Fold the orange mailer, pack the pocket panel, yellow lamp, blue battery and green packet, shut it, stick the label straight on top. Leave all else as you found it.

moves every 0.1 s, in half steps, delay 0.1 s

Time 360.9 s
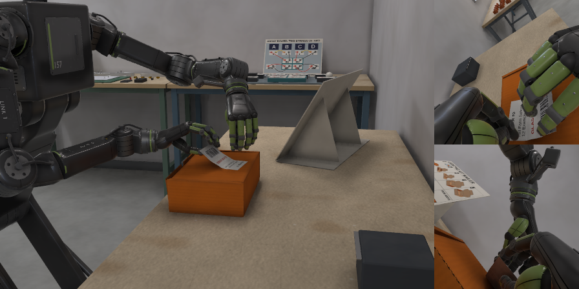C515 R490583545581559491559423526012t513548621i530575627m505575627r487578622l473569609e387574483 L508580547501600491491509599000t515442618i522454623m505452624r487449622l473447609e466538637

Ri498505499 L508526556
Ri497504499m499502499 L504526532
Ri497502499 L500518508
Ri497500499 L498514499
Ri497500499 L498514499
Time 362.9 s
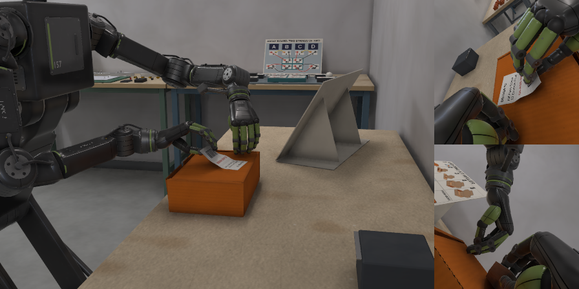C515 R490583545581559491559423526001t513548621i521564626m504563627r487565622l473569609e387574483 L510586559501600491490509599000t515442618i522454623m505452624r487449622l473447609e463540645

Rm500495499
Ri500499500
Ri500496500m500496499
Rm500494499
Ri500496500
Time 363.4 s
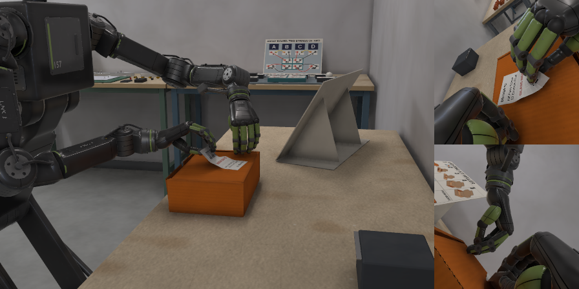C515 R490583545581559491559423526000t513547622i521558625m504557626r487565622l473569609e387574483 L510586559501600491490509599000t515442618i522454623m505452624r487449622l473447609e463540645

Ri500496500m500494498
Rm500494497
Ri500495499m500495497
Ri500495498m500498498
Ri500497499m501499498
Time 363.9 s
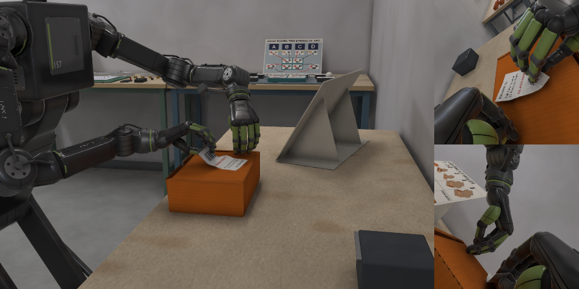C515 R490583545581558491559423526000t513545622i521555626m503554625r487565622l473569609e387574483 L510586559501600491490509599000t515442618i522454623m505452624r487449622l473447609e463540645

hold
hold
R503490497
R509482496
R513478493
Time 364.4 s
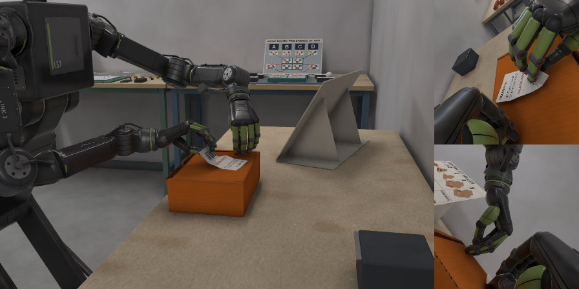C515 R491582544581559491559423526000t513545622i521555626m504555624r487565622l473569609e388574483 L510586559501600491490509599000t515442618i522454623m505452624r487449622l473447609e463540645

R515478492
R515480494
R515482494
R515482492
R515484492
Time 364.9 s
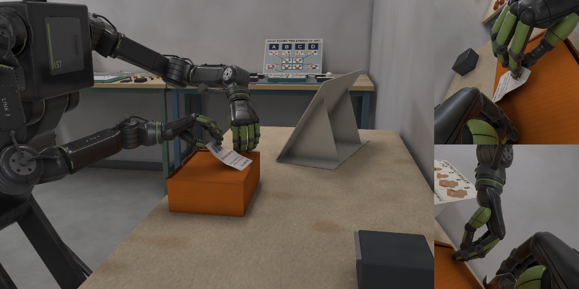C515 R495577543581559491559423526000t513545622i521555626m504555624r487565622l473569609e391573482 L510586559501600491490509599000t515442618i522454623m505452624r487449622l473447609e463540645

R515482494
R511480495
R505486497
hold
hold
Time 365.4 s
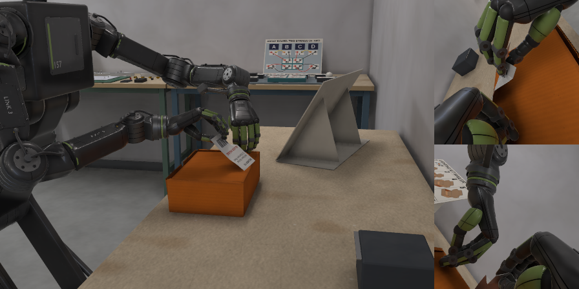C515 R498573541581559491559423526000t513545622i521555626m504555624r487565622l473569609e394571481 L510586559501600491490509599000t515442618i522454623m505452623r487449622l473447609e463540645

R496484499502492500500e507486480
R493472498502486500500
R483474498500478500500
R475484500500472500500 L499500502
R482492501500480500500 L502472508
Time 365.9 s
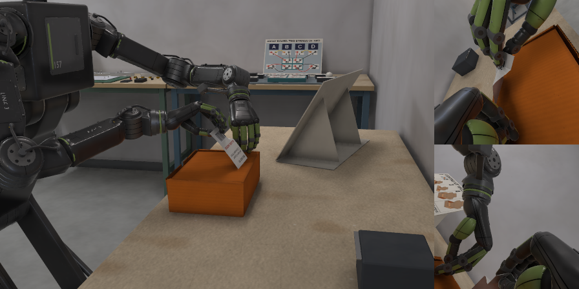C515 R496569542581558501555423532000t513545622i521555626m504555624r487565622l473569609e395567475 L510586559501600491490509599000t515442618i522454623m505452624r487449622l473447609e463540645

L507440513
L512422524
L515430533
L508456523
hold
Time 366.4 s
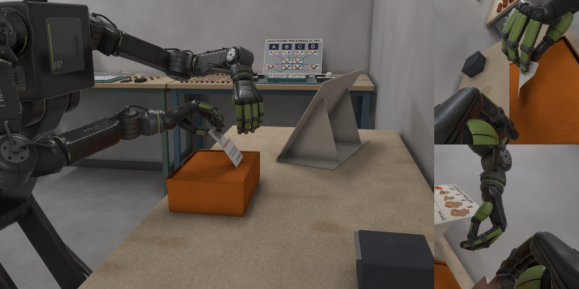C515 R494569542581559507553423536000t513545622i521555626m504555624r487565622l473569609e394565470 L514572564501600491490509599000t515442618i522454623m505452624r487449622l473447609e464535648

hold
hold
L498498499
hold
R496496499
L498498499
